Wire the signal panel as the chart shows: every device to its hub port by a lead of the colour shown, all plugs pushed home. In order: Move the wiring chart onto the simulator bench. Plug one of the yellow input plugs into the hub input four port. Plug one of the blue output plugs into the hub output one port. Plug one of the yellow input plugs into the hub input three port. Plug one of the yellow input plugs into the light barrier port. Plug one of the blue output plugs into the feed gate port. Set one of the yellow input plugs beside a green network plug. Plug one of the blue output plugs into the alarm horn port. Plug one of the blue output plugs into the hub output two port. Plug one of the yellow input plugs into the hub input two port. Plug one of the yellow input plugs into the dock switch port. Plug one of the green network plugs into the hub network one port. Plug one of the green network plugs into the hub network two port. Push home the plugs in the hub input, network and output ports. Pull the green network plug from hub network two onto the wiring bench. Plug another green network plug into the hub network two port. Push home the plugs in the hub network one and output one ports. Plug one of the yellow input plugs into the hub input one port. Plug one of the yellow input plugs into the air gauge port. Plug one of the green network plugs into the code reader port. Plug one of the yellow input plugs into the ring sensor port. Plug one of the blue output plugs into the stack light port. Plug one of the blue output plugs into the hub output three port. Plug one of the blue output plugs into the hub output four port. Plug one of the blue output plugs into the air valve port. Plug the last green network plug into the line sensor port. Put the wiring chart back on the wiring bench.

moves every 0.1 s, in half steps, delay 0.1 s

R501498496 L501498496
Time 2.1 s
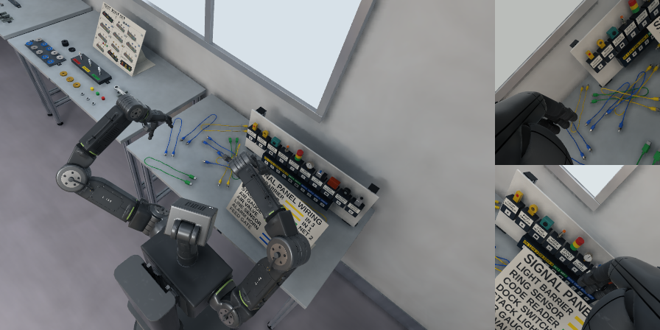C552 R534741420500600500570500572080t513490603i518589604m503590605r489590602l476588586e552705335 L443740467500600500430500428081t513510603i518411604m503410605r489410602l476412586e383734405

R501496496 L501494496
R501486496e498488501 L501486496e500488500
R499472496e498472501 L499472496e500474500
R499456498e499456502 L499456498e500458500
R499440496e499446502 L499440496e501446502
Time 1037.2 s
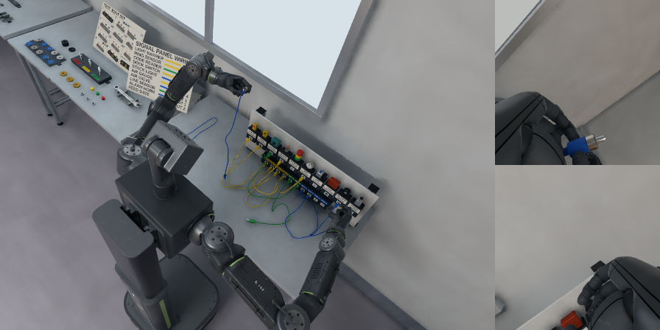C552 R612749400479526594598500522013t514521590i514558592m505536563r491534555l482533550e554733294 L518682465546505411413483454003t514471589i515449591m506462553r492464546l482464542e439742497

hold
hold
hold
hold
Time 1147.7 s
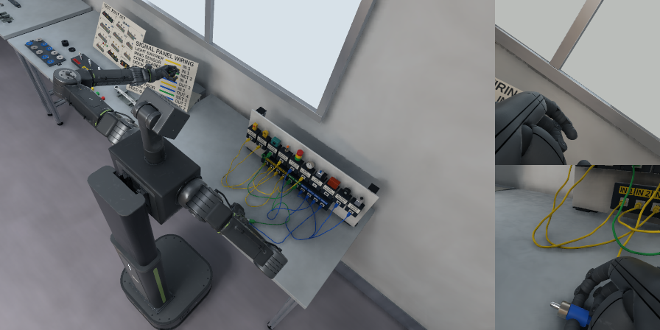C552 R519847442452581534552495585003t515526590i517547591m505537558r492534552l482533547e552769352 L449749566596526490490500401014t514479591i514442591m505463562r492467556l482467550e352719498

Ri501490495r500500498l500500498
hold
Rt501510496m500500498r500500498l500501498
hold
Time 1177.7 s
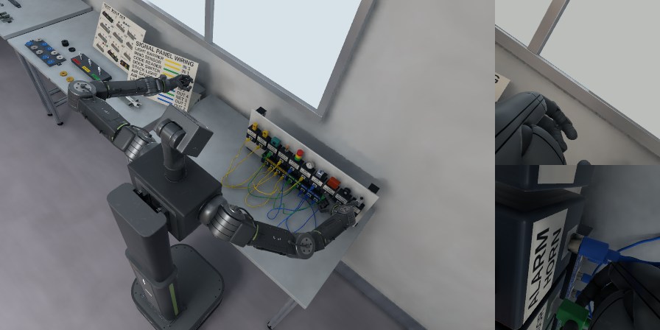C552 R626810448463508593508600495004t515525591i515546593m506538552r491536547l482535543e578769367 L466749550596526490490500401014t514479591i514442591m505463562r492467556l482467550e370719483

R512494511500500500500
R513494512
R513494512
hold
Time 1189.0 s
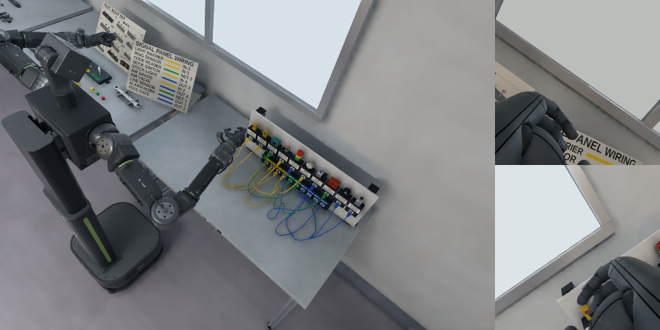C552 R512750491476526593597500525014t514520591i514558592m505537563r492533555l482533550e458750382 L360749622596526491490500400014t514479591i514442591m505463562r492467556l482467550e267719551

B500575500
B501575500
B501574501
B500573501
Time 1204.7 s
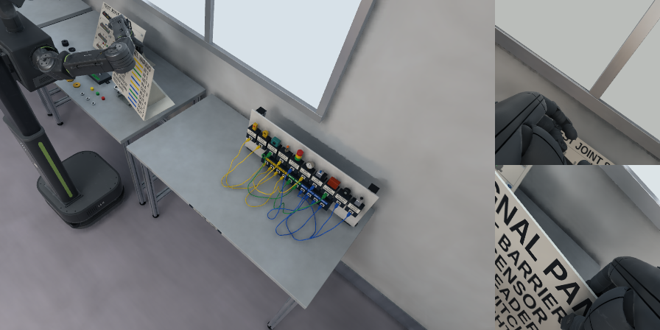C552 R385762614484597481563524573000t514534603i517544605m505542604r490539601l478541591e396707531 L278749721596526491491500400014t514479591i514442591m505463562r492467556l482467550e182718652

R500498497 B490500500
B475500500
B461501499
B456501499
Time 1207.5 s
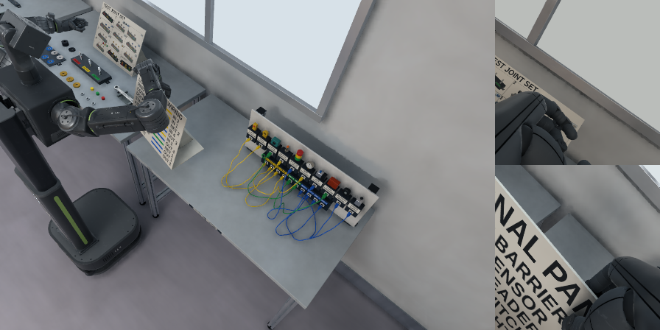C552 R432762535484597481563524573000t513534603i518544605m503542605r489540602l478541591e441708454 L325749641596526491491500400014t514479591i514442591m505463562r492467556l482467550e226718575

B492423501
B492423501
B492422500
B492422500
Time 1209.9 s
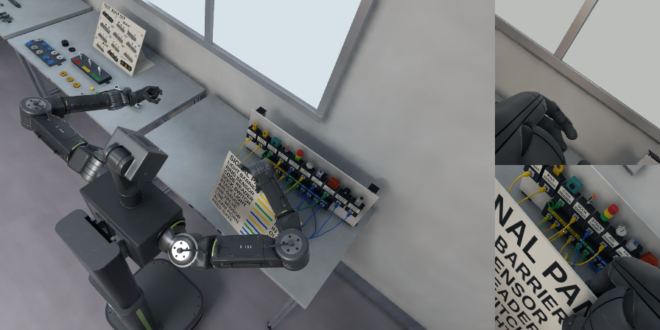C552 R544762419484597481563525574000t513534603i518544605m503542605r489540602l478541591e555707337 L436749524596526492492500400014t514479591i514442591m505463562r492467556l482467550e339719456

B498478501
B498483501
B499488500
B499493499
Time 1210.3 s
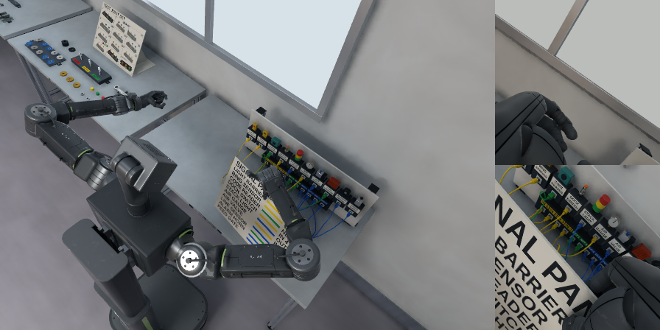C552 R550762413484597481562525574000t513534603i518544605m503542605r489540602l478541591e561708331 L441749518596526492492500400014t514479591i514442591m505463562r492467556l482467550e346719449

hold
hold
hold
hold
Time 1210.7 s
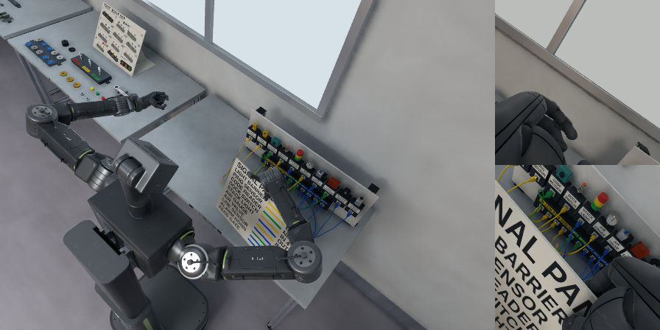C552 R550762412484597481563525574000t513534603i518544605m503542605r489540602l478541591e562708329 L442749518596526492492500400014t514479591i514442591m505463562r492467556l482467550e347719448

hold
hold
R505526478500496500500
R507554461500492500500
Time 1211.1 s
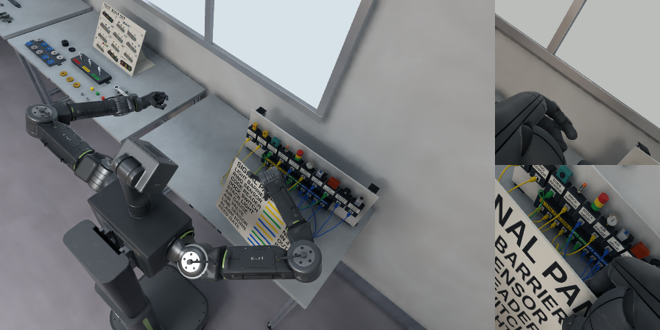C552 R550762412484597481563525574000t513534603i518544605m503542605r489540602l478541591e562707329 L442749518596526492492500400014t514479591i514442591m505463562r492467556l482467550e347718448

R509580448500490500500
R511588447500488500500
R510586458
R508578478
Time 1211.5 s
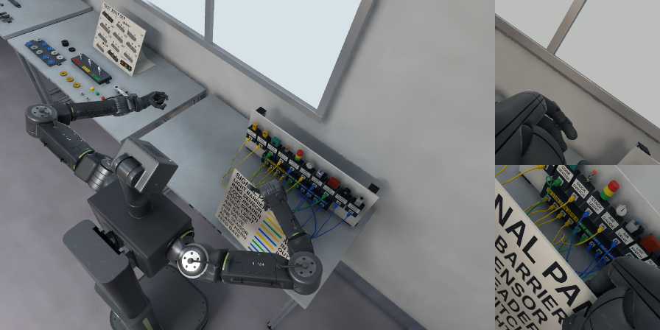C552 R552774405485597480559524577000t513534603i518544605m503542605r489540602l478541591e563714323 L442749518596526492492500400014t514479591i514442591m505463562r492467556l482467550e347718448

R512564498e507520505
R516550513e507512521
R522538523e506502529
R526530528e505500535
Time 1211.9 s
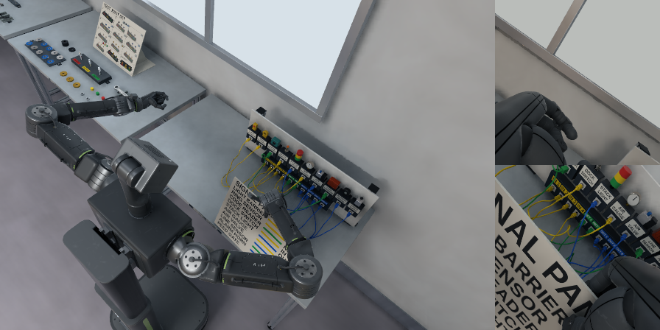C552 R554784405485597480557525578000t512534603i518543605m503542605r489540602l478541591e564718322 L442749518596526492492500400014t514479591i514442591m505463562r492467556l482467550e347718448

R528524531
R532518533t500535477m501494497r502492496
R535516536t508537473i498477486m502488492r502493496
R537506539
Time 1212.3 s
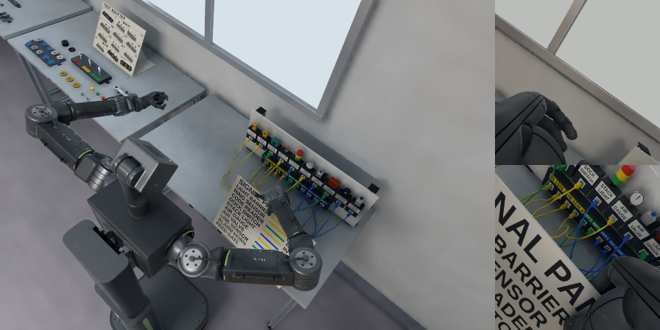C552 R558788410485597480557525578000t511534603i518543605m503543605r490541603l477543591e565718328 L442749518596526492492500400014t514479591i514442591m505463562r492467556l482467550e347719448

R537500542
R537498542
R538498543t506536475i498475486
R537498542502500499500
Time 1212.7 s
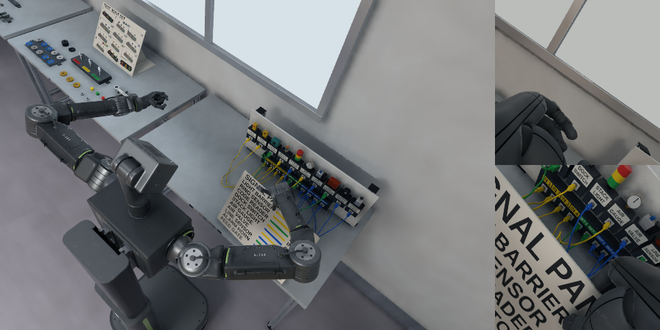C552 R564788416485597480557525578000t513535603i517544605m502542605r490541603l477543591e565718334 L442749518596526492492500400014t514479591i514442591m505463562r492467556l482467550e347719448

R532498536e498494535
R527500530i498476486m502489494r501494497
R518500519
hold
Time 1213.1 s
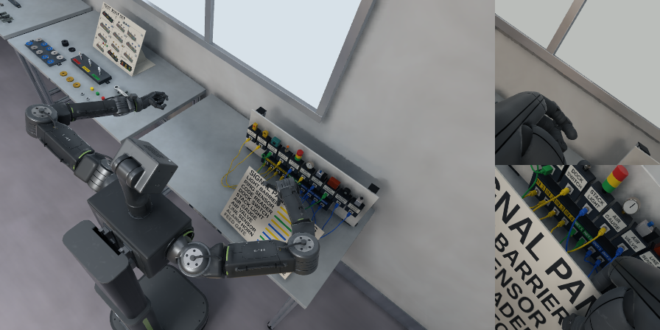C552 R569788422485597480557525578000t513534603i518544605m504542605r490541603l477542591e565718339 L442749518596526492492500400014t514479591i514442591m505463562r492467556l482467550e347719448

hold
hold
Rt505537475m499489493r500494497l502498499
hold
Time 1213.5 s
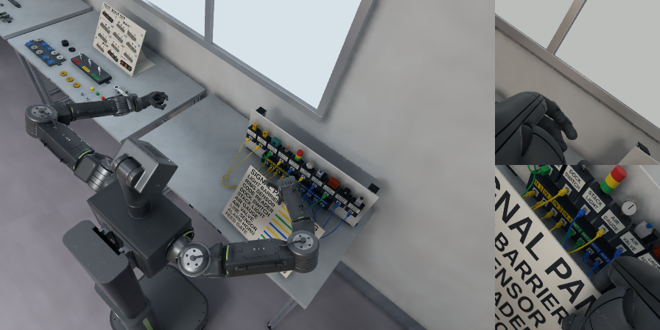C552 R570788423485597480557525578000t514534603i518544605m505542605r490541603l477542591e565718341 L442749518596526492492500400014t514479591i514442591m505463562r492467556l482467550e347719448

hold
hold
hold
hold
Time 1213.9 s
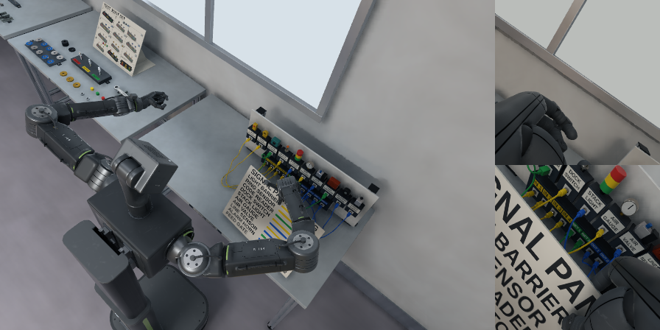C552 R570788423485597480557525578000t514534603i518544605m505542605r489541602l478542591e565718341 L442749518596526492492500400014t514479591i514442591m505463562r492467556l482467550e347719448

hold
hold
hold
R503500503
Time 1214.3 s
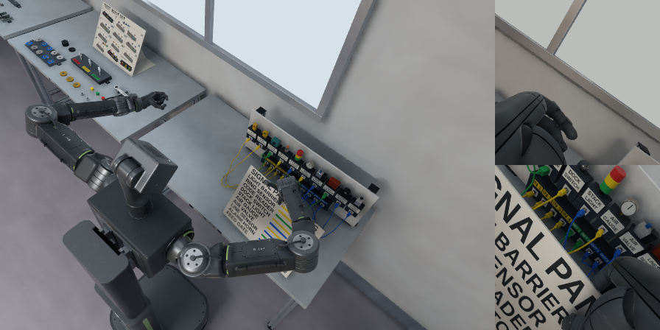C552 R570788423485597480557525578000t514534603i518544605m505542605r489541602l478542591e565718340 L442749518596526492492500400014t514479591i514442591m505463562r492467556l482467550e347719448

R505500506
R508500509t504537475r502494497l501499500
R508502509
R505502506
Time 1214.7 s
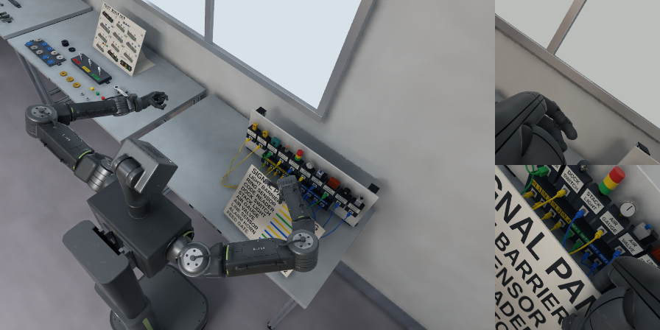C552 R571788424485597480557525578000t513534603i518544605m505542605r490541602l479542591e565718341 L442749518596526492492500400014t514479591i514442591m505463562r492467556l482467550e347719448

R501504502t502530483i498481490m499491495r500496498
Rt500511496i499493498m499497499r500499499l500500499
Rt500499500i500501500m500501500r500501500l500501500
Ri500501500l500502500
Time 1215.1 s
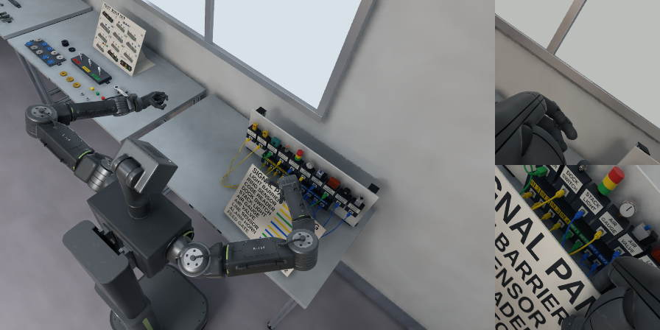C552 R571788425485597480557525578000t513533604i517544606m504542605r490541602l479542591e565718342 L442749518596526492492500400014t514479591i514442591m505463562r492467556l482467550e347719448

Rt501500500i500502500m501502500r500502500l500503500
Rt501500499i500503500m501503500r500503500l500503500
Rt500496499i500507499m501507500r500508500l500506500
Rt500490500i500512500m500513500r500515500l499512501
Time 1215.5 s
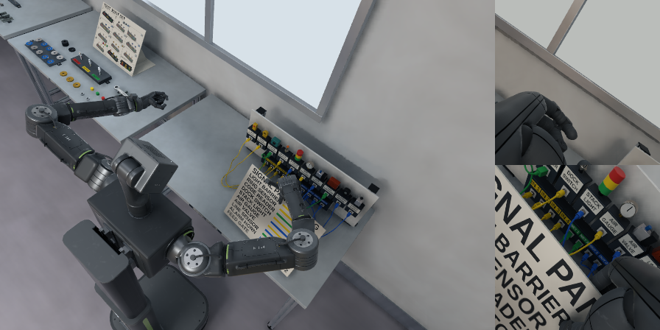C552 R571788425486597480557524578004t513529604i517546606m505545605r490543602l479545591e565718342 L442749518596526492492500400014t514479591i514442591m505463562r492467556l482467550e347719448

Rt499483500i500516500m499514500r500517500l498517501
Rt500483500i500513500m499514500r500512500l499514501
Rt500491500m499509500r500509500l500510500
Rt500500501
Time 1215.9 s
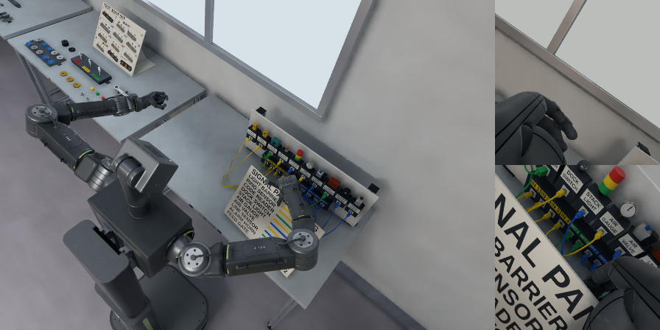C552 R571788425486597480557524578037t513512604i518563605m504561605r490561602l477563592e565718342 L442749518596526492492500400014t514479591i514442591m505463562r492467556l482467550e347719448

Rm499501500
Rt500503500
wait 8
R500494500
R505476506
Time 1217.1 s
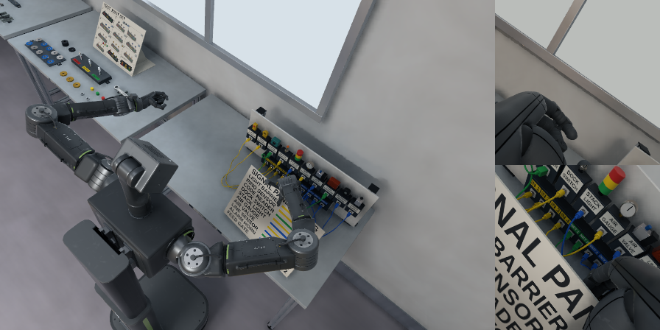C552 R571788425486597480557524578037t513514604i518564605m503564605r490565602l477566592e565718342 L442749518596526492492500400014t514479591i514442591m505463562r492467556l482467550e347718448

R513454513
R518436519
R522426523
R522424523
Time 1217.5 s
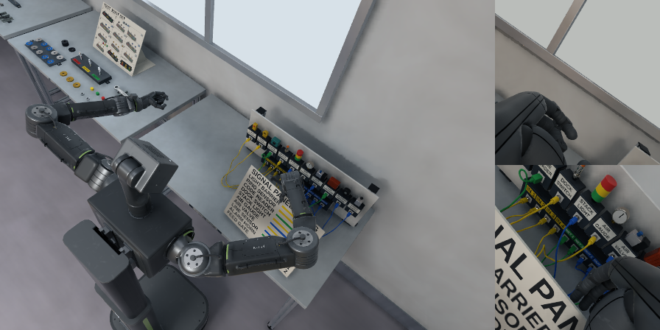C552 R573782427485597480557524578037t513514604i518564605m503564605r490565602l477566592e565717343 L442749518596526492492500400014t514479591i514442591m505463562r492467556l482467550e347719448

R522426523e491472523
R519434520
R516446516
R509464508
